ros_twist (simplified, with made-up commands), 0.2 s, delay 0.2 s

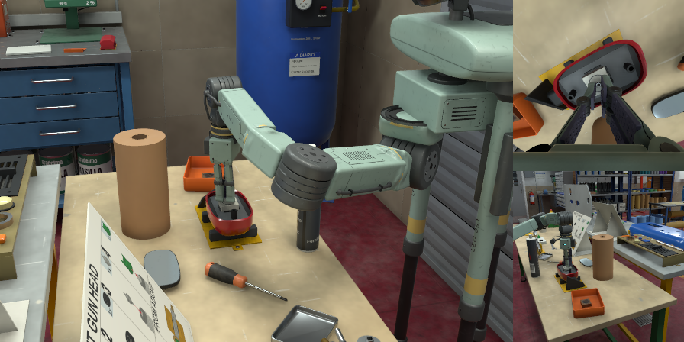R 602 -151 98, -1 0 -100, 43 90 0, 7. Base. Camera 805 1086 690, -20 -90 -39, -98 21 1

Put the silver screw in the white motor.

twist: {linear: {x: -0.003, y: -0.003, z: 0.000}, angular: {x: 0.00, y: 0.02, z: -0.53}}
gripper: {position: 0.006}
cmd_vel: {linear: {x: 0.000, y: 0.000}, angular: {z: 0.00}}
